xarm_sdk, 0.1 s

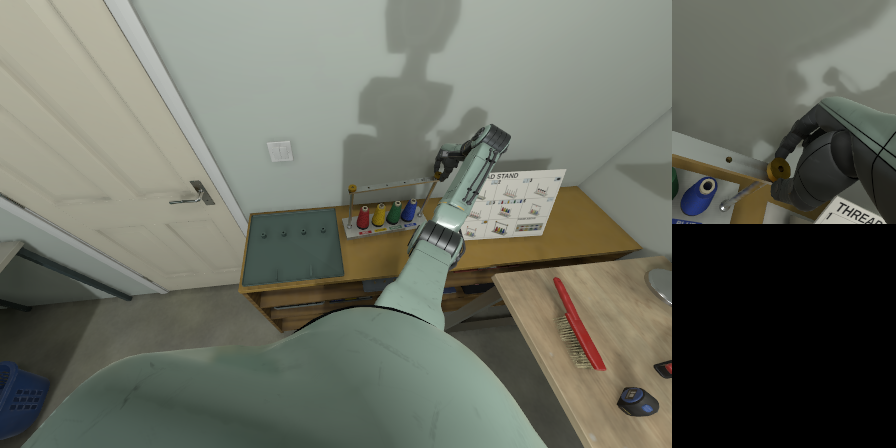R 870 -64 285, 2 3 -100, 94 35 3, 12, tips 14 35 149, 26 78 150, 8 54 84, -13 51 74. Base. Head 24 54. Camera 98 30 865, 54 24 -81, 41 -91 0
arm.set_servo_cartesian([869.8, -63.6, 284.5, 178.3, -0.9, 110.5])
arm.set_gripper_position(86)
arm.move_thumb(13.7, 35.2, 148.9)
arm.move_index(26.4, 78.3, 150.0)
arm.move_middle(8.0, 53.6, 83.5)
arm.move_ring(-13.3, 51.0, 74.2)
base.move(0.0, 0.0, 0.0)
head.move(24.1, 53.7)

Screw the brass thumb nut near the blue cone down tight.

arm.set_servo_cartesian([869.3, -63.4, 285.2, 178.3, -0.9, 110.4])
arm.set_gripper_position(0)
arm.move_thumb(22.2, 39.3, 148.0)
arm.move_index(21.5, 74.2, 149.0)
arm.move_middle(8.0, 53.5, 82.8)
arm.move_ring(-13.3, 51.0, 73.4)
